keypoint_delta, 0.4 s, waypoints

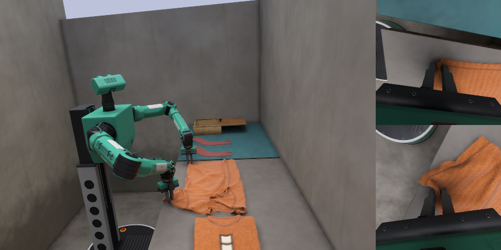R -168 826 1350, 1 100 0, 83 -1 56, 13. L -51 825 1837, 2 100 0, 99 -2 -10, 15. Base. Camera 840, -2 28 96, 100 8 0

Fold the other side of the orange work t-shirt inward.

R503502502507500504494500495 L505502499489500503508499501
